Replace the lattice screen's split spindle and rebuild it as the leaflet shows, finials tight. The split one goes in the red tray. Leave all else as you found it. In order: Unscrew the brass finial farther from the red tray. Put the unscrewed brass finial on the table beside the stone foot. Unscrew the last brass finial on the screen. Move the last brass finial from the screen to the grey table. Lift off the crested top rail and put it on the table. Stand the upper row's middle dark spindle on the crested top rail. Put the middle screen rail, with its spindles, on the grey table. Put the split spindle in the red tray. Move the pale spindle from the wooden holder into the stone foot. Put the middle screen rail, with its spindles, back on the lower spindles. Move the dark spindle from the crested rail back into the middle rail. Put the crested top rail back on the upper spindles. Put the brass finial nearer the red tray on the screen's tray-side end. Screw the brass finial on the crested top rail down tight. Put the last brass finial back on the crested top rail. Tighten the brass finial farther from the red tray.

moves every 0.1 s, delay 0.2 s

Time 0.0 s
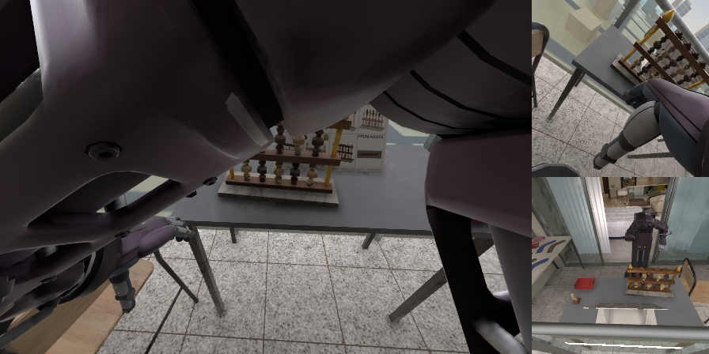C538 R457565286500600500518500598080t513490603i518589604m503590605r489590602l476588586e515494270 E510538

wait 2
Ri501500500r500491501l500498501
Rm501500500r500464495l502480506
Ri502500500m502500500r502446473l505455497
Rr502456456l506448473
Rl503467461
Rl502489470
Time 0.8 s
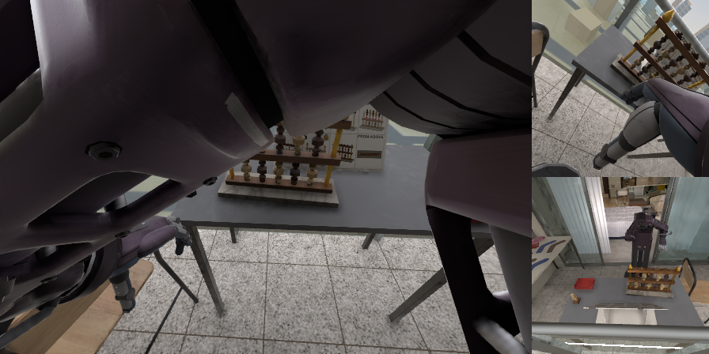C538 R457565286500600500518500598080t513490603i519589604m504590605r489554596l478566591e515494270 E510538

Rl500500486
Rr500501496l501500495
R500499500l500501497
R500496500r500501497e500496500
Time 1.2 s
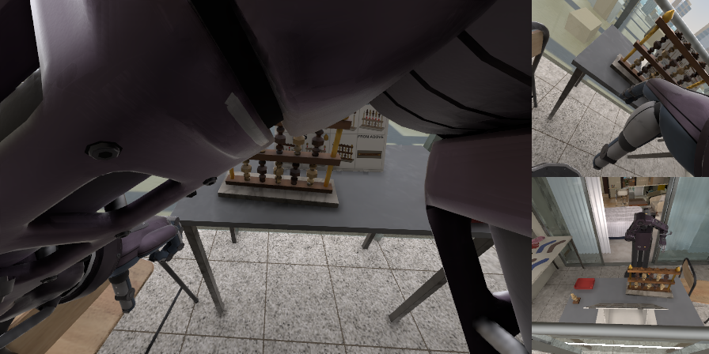C538 R458565286500600500518500598080t513489603i520589604m505590605r491533559l482532553e515494270 E510538

R500492500e500491500
R500487500e500487500
R500484500e500483500
R500480500e500480500
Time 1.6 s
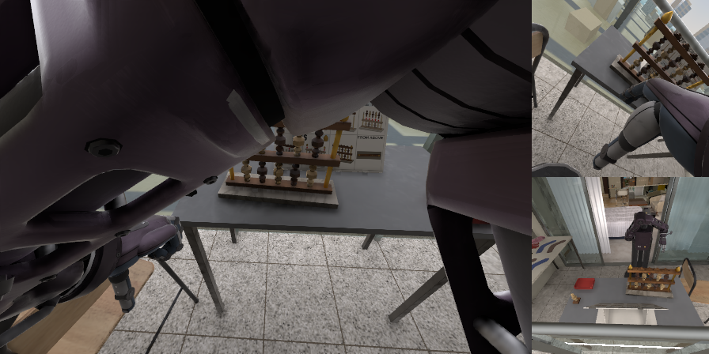C538 R458564286500600500518500598080t513489603i520589604m505590605r491534556l482533550e516493270 E510538

R500477500e500478500
R499473500e501477499
R500474500e501478499
R500478499e501479500
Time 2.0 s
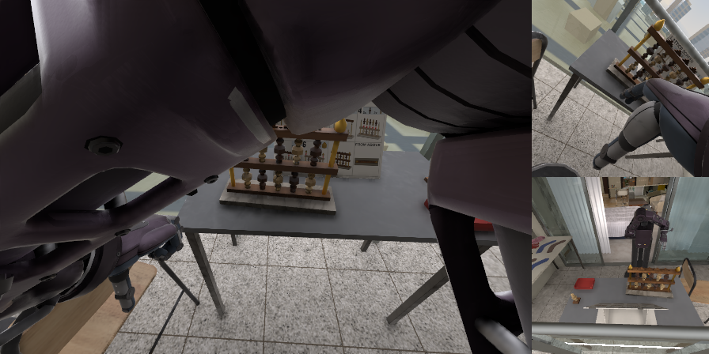C538 R458564286500600500518500598080t513489603i520589604m505590605r491534556l482533550e516494269 E510538

R500480499e500480500
R499481500e499480500
R500480500e500479500
R500479500e500479500
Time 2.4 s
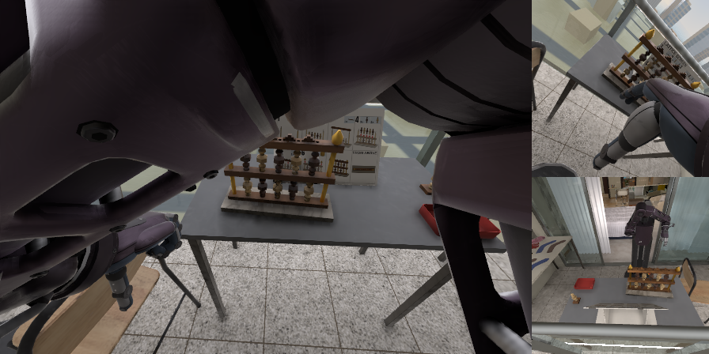C538 R458563286500600500518500598080t513489603i520589604m505590605r491534556l482533550e516493269 E510538

R500480500e500479500
R500479500e500479500
R500479500e500479500
R500480500e500479500
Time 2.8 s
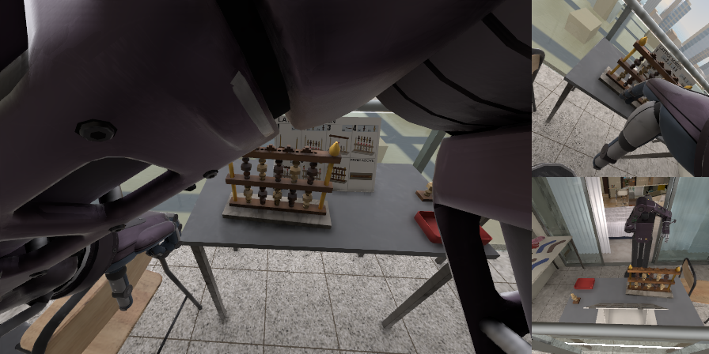C538 R458563286500600500518500598080t513489603i520589604m505590605r491534556l482533550e516492269 E510538

R500479500e500479500
R500479500e500479500
R499479500e500479500
R499479500e500479500
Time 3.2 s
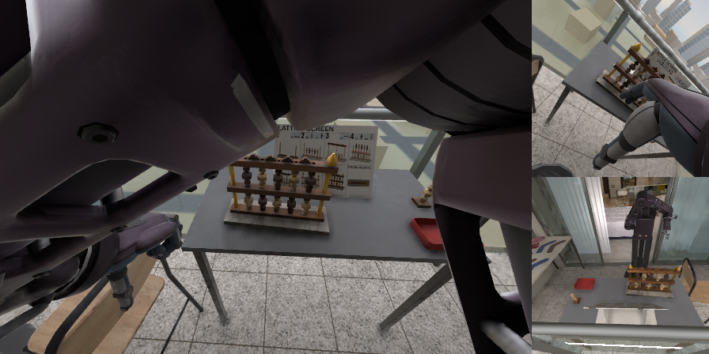C538 R458563286500600500518500598080t513489603i520589604m505590605r491534556l482533550e516493269 E510538

R500479500e500479500
R500480500e500480501
R500480500e500479501
R500479500e500478500
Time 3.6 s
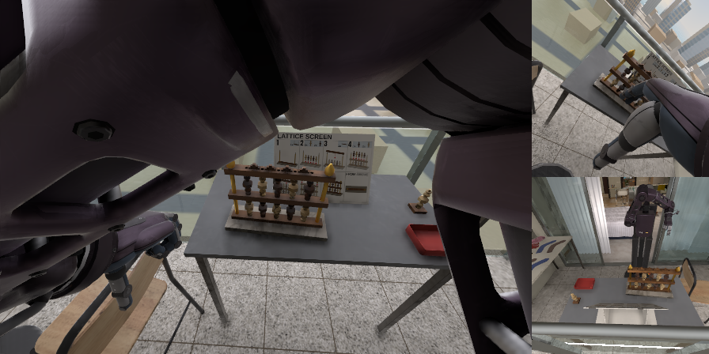C538 R457563286500600500518500598080t513489603i520589604m505590605r491534556l482533550e516493269 E510538

R500479500e500478500
R500478499e500478500
R500477499e500478500
R500478500e500478500
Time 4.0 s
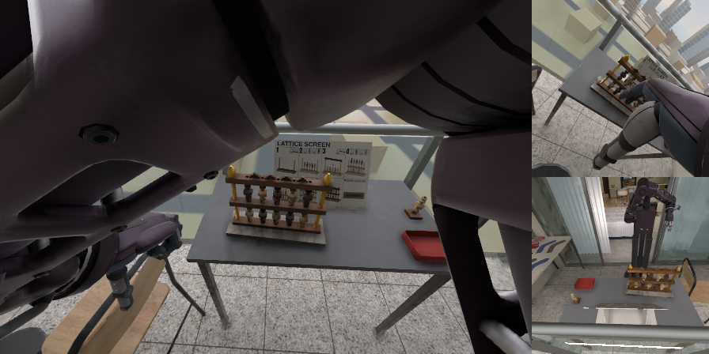C538 R458563286500600500518500598080t513489603i520589604m505590605r491534556l482533550e516493269 E510538

R500478500e500478500
R500479500e499479500
R499479500e500479500
R499480500e499480500
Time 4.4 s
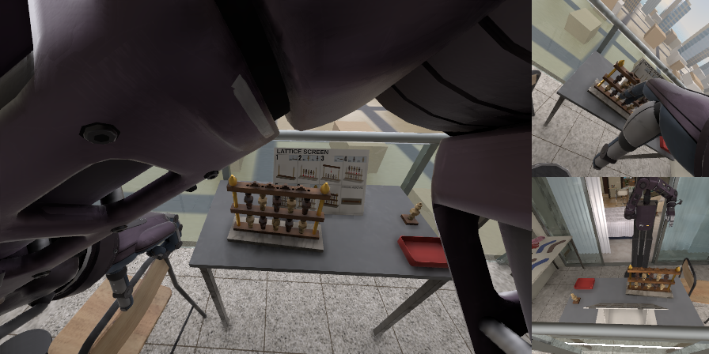C538 R458563286500600500518500598080t513489603i520589604m505590605r491534556l482533550e516493269 E510538

R500483500e499480500
R500487500e498482501
R500492500e498488501
R500495500
